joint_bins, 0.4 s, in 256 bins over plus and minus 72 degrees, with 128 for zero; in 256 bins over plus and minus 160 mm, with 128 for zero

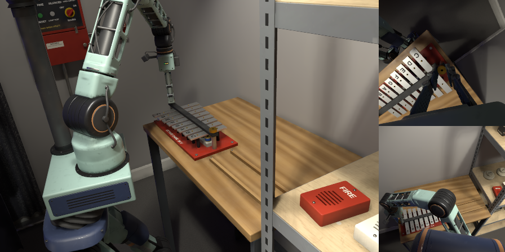R joints -38 30 24 97 -14 56 -103, 313 420 100, 0 0 -100, 18 98 0, 25. Torso joints 336. Base. Camera 109 -840 577, 19 88 -44, 96 -25 -10

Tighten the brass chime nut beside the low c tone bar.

115 126 111 127 138 127 205 30 128 128 128 128
